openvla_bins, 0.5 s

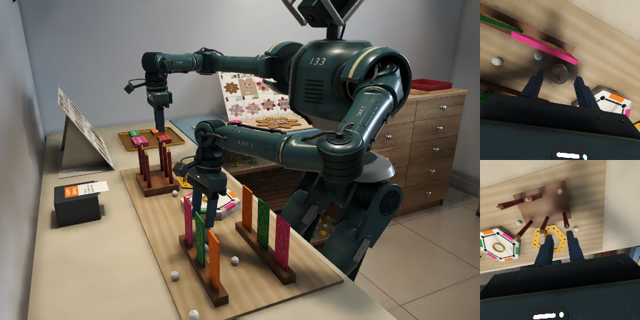R -263 -108 1258, 2 94 34, -41 -31 86, 25. L -91 139 930, -12 96 25, -56 -27 78, 57. Base. Camera 1294, -1 -94 -34

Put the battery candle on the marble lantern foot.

128 128 128 128 128 128 59 128 143 133 128 128 128 116 128 128 128
